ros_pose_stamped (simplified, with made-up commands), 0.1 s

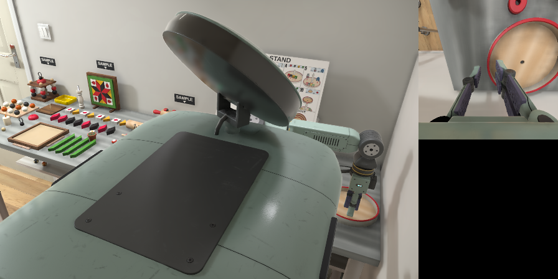R 646 -259 75, -1 0 -100, 100 0 -1, 30. Base. Camera -343 -182 816, 79 36 -49, 42 -91 1
pose: {position: {x: 0.6457, y: -0.2588, z: 0.0749}, orientation: {x: -0.706, y: -0.708, z: 0.001, w: 0.004}}
gripper: {position: 0.0296}
base: {forward: 0.0000, left: 0.0000, turn_left: 0.000}

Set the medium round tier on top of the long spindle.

pose: {position: {x: 0.6461, y: -0.2583, z: 0.0720}, orientation: {x: -0.706, y: -0.708, z: 0.001, w: 0.001}}
base: {forward: -0.0001, left: 0.0003, turn_left: 0.000}
